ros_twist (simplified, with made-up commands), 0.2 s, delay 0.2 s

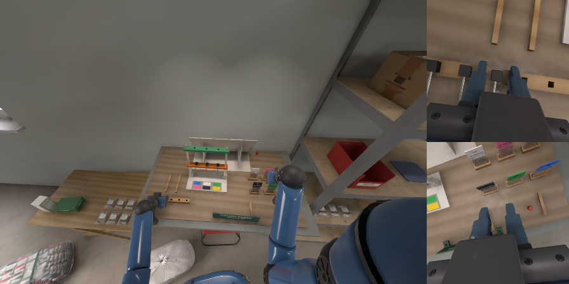R 429 -364 1060, 44 -19 -88, -39 -92 0, 24. L 573 187 830, 59 -16 -79, -26 -96 0, 33. Base. Head -12 44. Camera 111 -17 1673, 71 -14 -69, -20 -98 0

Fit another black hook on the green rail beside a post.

right_twist: {linear: {x: 0.000, y: 0.000, z: 0.000}, angular: {x: 0.00, y: 0.00, z: 0.00}}
right_gripper: {position: 0.024}
left_twist: {linear: {x: 0.000, y: 0.000, z: 0.000}, angular: {x: 0.00, y: 0.00, z: 0.00}}
left_gripper: {position: 0.000}
cmd_vel: {linear: {x: 0.000, y: 0.000}, angular: {z: 0.00}}
head: {pan: 0.00, tilt: 0.00}
